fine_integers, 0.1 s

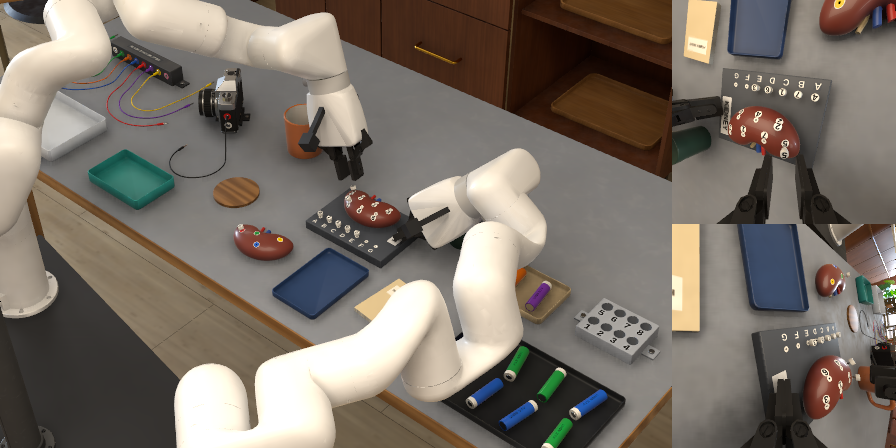R 623 -88 43, -37 63 -69, 4 75 66, 0. L 626 78 96, -4 -36 -93, -32 89 -33, 23. Camera -399 -1216 1332, 47 61 -64, 78 -63 -3
62313,-8780,4296,1441,-25862,-9936,0,62557,7766,9594,4688,-29609,5362,2312

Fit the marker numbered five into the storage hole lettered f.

62174,-8918,2806,1319,-25867,-9668,45,62478,7145,7895,4670,-29589,5316,1813
